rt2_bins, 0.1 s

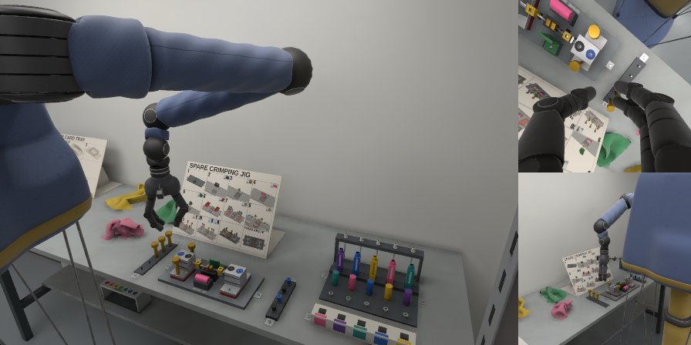R 481 -77 964, 2 0 -100, -52 85 -1, 28, tips 0 -26 177, 15 25 178, -15 25 178. Base. Camera -276 -783 1543, 83 40 -38, 42 -91 -3

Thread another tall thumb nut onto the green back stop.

0 128 135 127 128 128 167 208 128 128 128 128 128 128 128 128 128 128 128 128
